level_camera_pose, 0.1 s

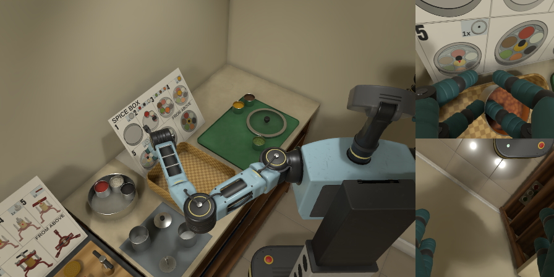R 733 907 893, 0 100 0, -100 0 -1, 112, tips 19 -66 131, 19 66 131, -19 66 131, -19 -66 131. L -199 1019 853, -18 85 50, 75 -21 62, 14, tips 19 15 131, 19 -15 131, -19 -7 129, -19 7 129. Base. Camera 1986, 0 74 67, 100 0 0
R683727473500600500400500499112t500500500i500500500m500500500r500500500 L450755463482585550575479562014t500500500i500500500m500500500r500500500 B500500500

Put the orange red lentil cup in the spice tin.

L439755451483585551577479560014t500499500m500512494r500488494
